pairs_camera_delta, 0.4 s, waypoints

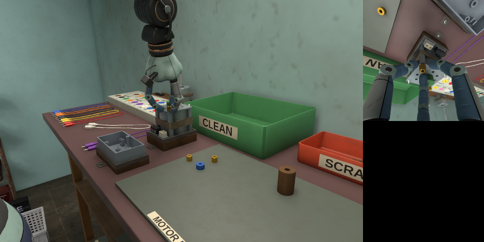R -35 -41 699, 9 83 55, -63 -38 68, 26, tips 0 -21 147, 18 10 146, -18 10 146. Base. Camera 300, -5 -95 -31

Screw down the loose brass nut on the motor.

position x=+0 y=+0 z=+1 rotation rx=-4.9 ry=-45.6 rz=-29.9 grip=-4 thumb thumb_x=+0 thumb_y=+5 thumb_z=+0 index index_x=-4 index_y=-2 index_z=+1 middle middle_x=+3 middle_y=-1 middle_z=+1 | base forward=+0 left=+0 turn_left=+0.0
